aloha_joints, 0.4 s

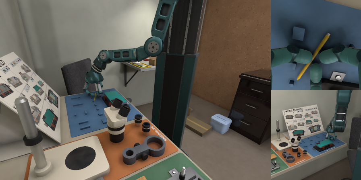R joints 72 6 78 20 -48 148, 230 -361 803, 1 0 -100, -66 75 0, 14, tips 0 -15 137, 13 8 136, -13 7 136. Torso joints 800. Base. Camera 769 213 1160, -80 -46 -38, -50 86 2
[1.251, 0.100, 1.359, 0.356, -0.832, 2.582, 0.09, 0.000, -0.015, 0.137, 0.013, 0.008, 0.136, -0.013, 0.007, 0.136, 0.800, 0.000, 0.000, 0.000]

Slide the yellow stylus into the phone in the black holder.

[1.250, 0.108, 1.326, 0.364, -0.810, 2.570, 0.10, 0.000, -0.016, 0.137, 0.013, 0.008, 0.137, -0.013, 0.008, 0.137, 0.800, 0.000, 0.000, 0.000]
